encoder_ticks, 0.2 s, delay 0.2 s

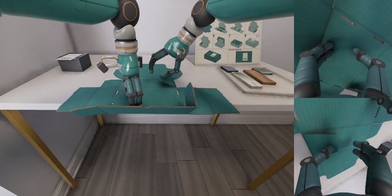R joints 81 31 -66 48 99 -57 -68, 658 -52 56, 21 49 -85, -9 87 48, 49, tips 0 -33 145, 12 33 146, -12 33 147. L joints 83 29 -73 71 79 -83 -98, 522 54 19, -3 0 -100, 91 41 -2, 49, tips 0 32 145, 12 -33 147, -12 -34 147. Torso joints 472. Base. Head 0 34. Camera 194 0 241, 83 0 -56, 0 -100 0
2975,2402,1302,2592,3170,1400,1276,49,0,-33,145,12,33,146,-12,33,147,2990,2383,1219,2851,2951,1105,931,49,0,32,145,12,-33,147,-12,-34,147,472,0,0,2048,2047,2439

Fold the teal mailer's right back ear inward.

2979,2369,1285,2568,3141,1418,1296,49,0,-33,145,12,33,147,-12,33,147,2984,2372,1217,2826,2959,1108,912,54,0,39,148,12,-32,146,-12,-33,147,470,0,0,2048,2048,2439
